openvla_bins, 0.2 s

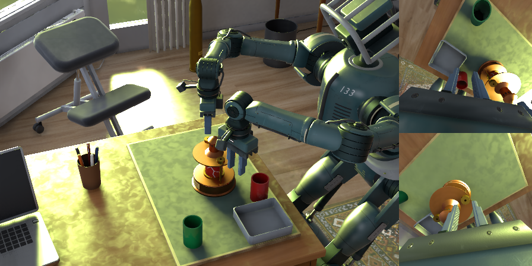R 27 -20 1767, 0 80 60, 5 -60 80, 31. L 104 96 1583, 0 80 60, -67 -44 59, 31. Base. Camera 1973, 0 -80 -59

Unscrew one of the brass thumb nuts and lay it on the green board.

129 142 138 127 128 128 71 128 128 128 128 128 128 71 128 128 128
